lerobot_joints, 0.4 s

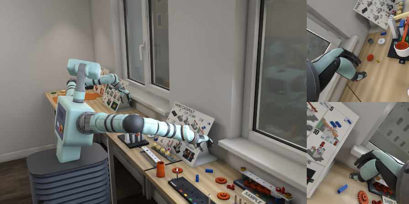R joints 90 98 -97 92 77 -14 55, 618 -477 139, 36 18 -92, 93 -21 32, 26, tips 12 21 105, 18 60 106, 4 60 106. L joints 50 101 -26 110 124 -68 18, 501 352 218, 0 0 -100, -86 50 0, 28, tips 13 -19 104, 17 -60 105, 4 -60 105. Torso joints 168. Base. Camera -274 -1656 816, 43 86 -27, 89 -46 -3
{"right_j1.pos": 89.8, "right_j2.pos": 97.9, "right_j3.pos": -96.9, "right_j4.pos": 91.7, "right_j5.pos": 76.5, "right_j6.pos": -13.6, "right_j7.pos": 55.4, "right_grip.pos": 33, "right_thumb_x.pos": 12.3, "right_thumb_y.pos": 20.7, "right_thumb_z.pos": 104.8, "right_index_x.pos": 18.5, "right_index_y.pos": 59.5, "right_index_z.pos": 105.5, "right_middle_x.pos": 3.9, "right_middle_y.pos": 59.5, "right_middle_z.pos": 105.5, "left_j1.pos": 49.9, "left_j2.pos": 101.2, "left_j3.pos": -25.7, "left_j4.pos": 109.9, "left_j5.pos": 124.0, "left_j6.pos": -68.2, "left_j7.pos": 17.5, "left_grip.pos": 35, "left_thumb_x.pos": 12.9, "left_thumb_y.pos": -18.9, "left_thumb_z.pos": 103.9, "left_index_x.pos": 17.4, "left_index_y.pos": -59.8, "left_index_z.pos": 105.0, "left_middle_x.pos": 3.7, "left_middle_y.pos": -60.0, "left_middle_z.pos": 104.9, "t1.pos": 168.2, "forward.pos": 0.0, "left.pos": 0.0, "turn_left.pos": 0.0}

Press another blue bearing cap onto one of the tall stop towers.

{"right_j1.pos": 82.8, "right_j2.pos": 94.9, "right_j3.pos": -87.1, "right_j4.pos": 81.4, "right_j5.pos": 131.9, "right_j6.pos": -24.7, "right_j7.pos": -7.5, "right_grip.pos": 37, "right_thumb_x.pos": 12.3, "right_thumb_y.pos": 18.0, "right_thumb_z.pos": 105.0, "right_index_x.pos": 18.4, "right_index_y.pos": 60.7, "right_index_z.pos": 105.6, "right_middle_x.pos": 3.9, "right_middle_y.pos": 60.6, "right_middle_z.pos": 105.7, "left_j1.pos": 49.9, "left_j2.pos": 101.2, "left_j3.pos": -25.7, "left_j4.pos": 109.9, "left_j5.pos": 124.1, "left_j6.pos": -68.2, "left_j7.pos": 17.5, "left_grip.pos": 35, "left_thumb_x.pos": 13.5, "left_thumb_y.pos": -18.7, "left_thumb_z.pos": 103.9, "left_index_x.pos": 17.4, "left_index_y.pos": -59.8, "left_index_z.pos": 105.0, "left_middle_x.pos": 3.7, "left_middle_y.pos": -60.0, "left_middle_z.pos": 104.9, "t1.pos": 168.1, "forward.pos": 0.0, "left.pos": -0.1, "turn_left.pos": 0.0}
